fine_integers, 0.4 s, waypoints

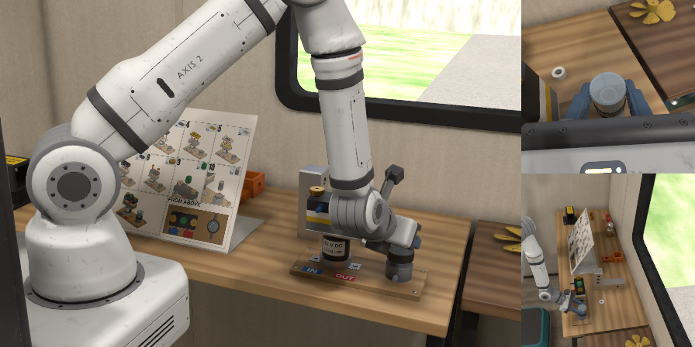R 514 -351 92, 82 -18 -54, -22 -98 -1, 45. Base. Camera -508 -542 566, 85 40 -33, 43 -90 1
51371,-35113,9160,26528,-3009,14595,4536,0,0,0

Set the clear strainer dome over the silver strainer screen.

51255,-35088,8898,26557,-3030,14547,3482,-19,0,0
